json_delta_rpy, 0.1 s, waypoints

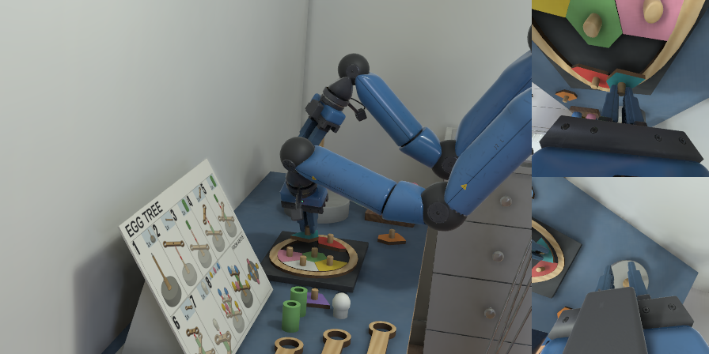R 628 -178 204, 47 4 -88, 61 -73 30, 28. L 570 9 65, -6 -50 -86, 99 -12 0, 13. Base. Camera 264 1714 686, 23 -93 -28, -97 -25 5

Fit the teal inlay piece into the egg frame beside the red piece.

{"right": {"position": {"x": -0.3, "y": 0.0, "z": -0.5}}, "left": {"position": {"x": 0.0, "y": 0.0, "z": -3.2}, "rotation": {"roll": 0.0, "pitch": -0.1, "yaw": 0.3}, "grip": 0.00}, "base": {"forward": -0.3, "left": 0.8, "turn_left": 0.0}}
